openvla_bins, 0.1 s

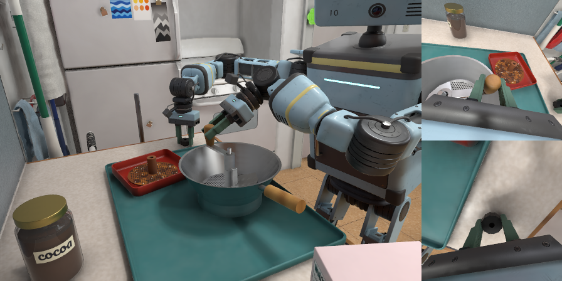R -98 2 1127, 2 93 37, -91 -13 38, 39. L -7 -22 791, -78 63 4, -23 -35 91, 29. Base. Camera 439, -3 -93 -37

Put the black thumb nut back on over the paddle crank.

128 124 127 128 126 127 0 128 128 128 128 128 128 143 128 128 128
